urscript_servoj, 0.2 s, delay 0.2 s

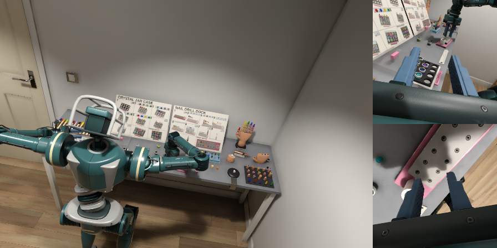R joints 112 79 -124 120 -92 77 -95, 361 -354 72, 0 0 -100, -70 -71 0, 35. L joints 33 98 -67 119 14 56 50, 329 242 187, 26 -97 1, -97 -26 1, 44. Torso joints 334. Base. Camera -843 -384 1369, 78 -2 -63, 10 -98 16
servoj([1.9588, 1.3730, -2.1699, 2.0965, -1.6131, 1.3410, -1.6567]) # right
rq_move(173) # right
servoj([0.5712, 1.7038, -1.1753, 2.0832, 0.2419, 0.9823, 0.8659]) # left
rq_move(154) # left
set_torso([0.334])
set_base([0.000, 0.000, 0.0000])

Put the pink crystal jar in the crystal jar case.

servoj([1.9520, 1.5695, -2.1169, 1.9196, -1.6287, 1.4155, -2.0069]) # right
